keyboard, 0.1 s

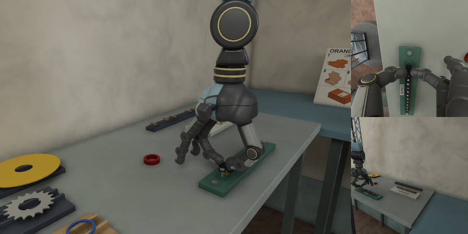R 102 257 487, 0 100 0, -77 0 64, 6, tips 0 -18 158, 30 94 176, 0 12 160, -30 94 177. Camera 1159, 0 30 95, 100 0 0

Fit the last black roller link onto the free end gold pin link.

> f2 x6
